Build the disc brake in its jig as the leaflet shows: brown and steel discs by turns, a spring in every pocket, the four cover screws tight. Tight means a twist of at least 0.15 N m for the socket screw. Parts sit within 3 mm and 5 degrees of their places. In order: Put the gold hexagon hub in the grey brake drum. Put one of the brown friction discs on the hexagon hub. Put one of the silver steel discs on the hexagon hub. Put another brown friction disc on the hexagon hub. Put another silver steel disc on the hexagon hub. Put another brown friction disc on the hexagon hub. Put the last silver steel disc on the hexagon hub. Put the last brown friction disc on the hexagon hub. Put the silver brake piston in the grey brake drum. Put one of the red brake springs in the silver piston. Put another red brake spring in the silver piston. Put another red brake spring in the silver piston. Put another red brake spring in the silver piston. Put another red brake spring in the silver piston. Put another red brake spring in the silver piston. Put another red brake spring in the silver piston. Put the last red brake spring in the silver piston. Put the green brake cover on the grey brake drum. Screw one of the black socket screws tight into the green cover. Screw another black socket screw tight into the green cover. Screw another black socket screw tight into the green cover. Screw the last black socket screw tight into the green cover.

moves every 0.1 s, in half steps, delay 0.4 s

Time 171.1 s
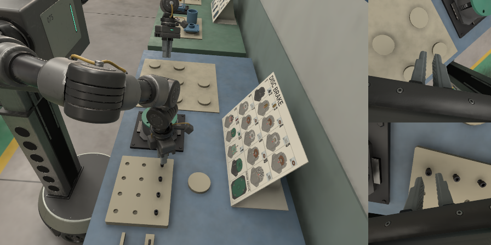C544 R494679388500600500540500408022e465574346 L493648507498590456425469441012e466575592

hold
hold
R499514502
R499530502
R500538500
R500532500
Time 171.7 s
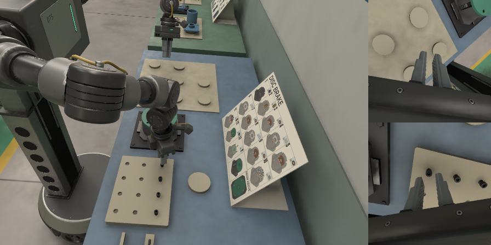C544 R494679388500600500540500408022e465575346 L492648507498590456425469441012e466575592

R500520500
R500510500
Re498512496
hold
hold
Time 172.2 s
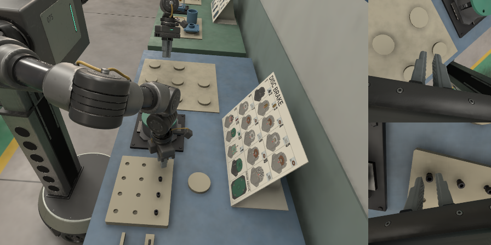C544 R494685388500600500540500408022e466579347 L492648507498590456425469441012e466575592

R500498500500500500478
hold
hold
hold
hold
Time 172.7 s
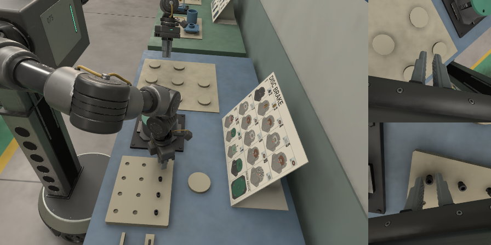C544 R494686388500600500540500408022e466581347 L492648508498590456425470441012e465576592

hold
R500476500
R500448500
R500418500
R498402503500496500500
R501394511500482500500e485422503
